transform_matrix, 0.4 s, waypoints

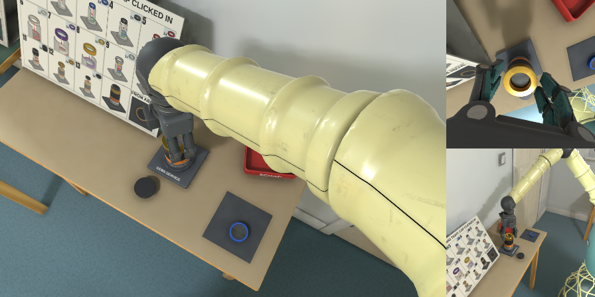R 697 62 850, -1 -1 -100, -81 -59 1, 68. Camera 429 -64 1460, 41 4 -91, 26 -96 8
matrix: 0.586 -0.810 -0.005 0.697 -0.810 -0.586 -0.005 0.062 0.001 0.007 -1.000 0.850; gripper: 0.068

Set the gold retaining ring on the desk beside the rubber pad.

matrix: 0.103 -0.995 -0.007 0.697 -0.995 -0.103 -0.004 0.063 0.003 0.007 -1.000 0.851; gripper: 0.045
